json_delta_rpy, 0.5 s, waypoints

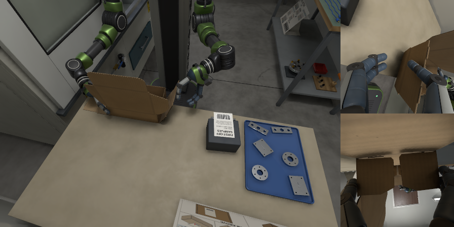R 558 -111 849, -6 91 -41, -100 -6 1, 126, tips 0 -92 135, 12 89 137, -12 91 136. L 547 221 905, 59 -36 -72, 24 -77 58, 44, tips 0 31 146, 12 -30 147, -12 -30 146. Base. Camera 1015 300 1472, -55 -17 -82, -24 97 -4

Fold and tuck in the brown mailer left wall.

{"right": {"position": {"x": -0.1, "y": 0.4, "z": 0.2}, "thumb": {"thumb_x": 0.0, "thumb_y": 2.0, "thumb_z": 1.1}, "index": {"index_x": 0.0, "index_y": -0.1, "index_z": 0.1}, "middle": {"middle_x": 0.0, "middle_y": -3.5, "middle_z": 1.5}}, "left": {"position": {"x": 5.3, "y": -46.6, "z": 8.6}, "rotation": {"roll": 8.1, "pitch": -13.3, "yaw": -6.6}, "thumb": {"thumb_x": 0.0, "thumb_y": 0.2, "thumb_z": 0.3}, "index": {"index_x": 0.0, "index_y": -0.3, "index_z": 0.1}, "middle": {"middle_x": 0.0, "middle_y": -0.3, "middle_z": 0.1}}, "base": {"forward": -0.1, "left": 0.1, "turn_left": 0.0}}
